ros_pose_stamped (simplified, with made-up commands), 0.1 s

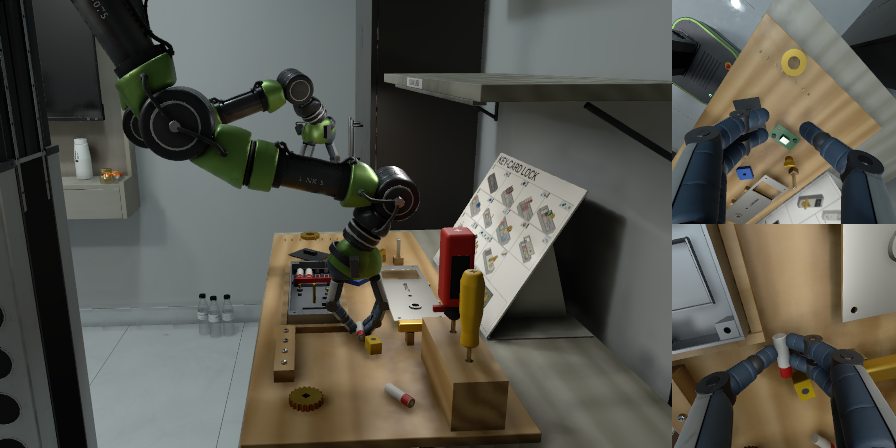R 528 -169 37, 9 -1 -100, 99 -9 9, 8, tips 0 -15 145, 12 10 147, -12 11 146. L 473 357 191, -1 0 -100, 82 57 -1, 31, tips 0 25 146, 12 -23 147, -12 -23 147. Base. Camera 438 -1057 465, 5 96 -27, 100 -6 0
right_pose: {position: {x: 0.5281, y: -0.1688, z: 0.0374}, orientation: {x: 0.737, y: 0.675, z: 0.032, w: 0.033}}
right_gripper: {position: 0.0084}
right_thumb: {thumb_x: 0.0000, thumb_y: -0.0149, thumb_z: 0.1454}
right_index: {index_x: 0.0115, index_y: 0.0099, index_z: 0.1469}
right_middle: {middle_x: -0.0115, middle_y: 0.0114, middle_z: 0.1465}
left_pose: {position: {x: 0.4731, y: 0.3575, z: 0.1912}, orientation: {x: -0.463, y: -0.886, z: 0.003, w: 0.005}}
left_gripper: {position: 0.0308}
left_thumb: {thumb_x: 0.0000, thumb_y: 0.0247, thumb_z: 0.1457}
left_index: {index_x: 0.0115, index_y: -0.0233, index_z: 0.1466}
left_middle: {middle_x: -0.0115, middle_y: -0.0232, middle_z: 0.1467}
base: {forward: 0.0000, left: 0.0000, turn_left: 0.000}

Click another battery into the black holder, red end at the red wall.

right_pose: {position: {x: 0.5257, y: -0.1637, z: 0.0660}, orientation: {x: 0.729, y: 0.672, z: 0.102, w: 0.083}}
right_gripper: {position: 0.0000}
right_thumb: {thumb_x: 0.0000, thumb_y: -0.0044, thumb_z: 0.1415}
right_index: {index_x: 0.0115, index_y: -0.0002, index_z: 0.1429}
right_middle: {middle_x: -0.0115, middle_y: 0.0027, middle_z: 0.1428}
left_pose: {position: {x: 0.4726, y: 0.3574, z: 0.1915}, orientation: {x: -0.463, y: -0.886, z: 0.003, w: 0.004}}
left_gripper: {position: 0.0311}
left_thumb: {thumb_x: 0.0000, thumb_y: 0.0250, thumb_z: 0.1458}
left_index: {index_x: 0.0115, index_y: -0.0236, index_z: 0.1469}
left_middle: {middle_x: -0.0115, middle_y: -0.0231, middle_z: 0.1470}
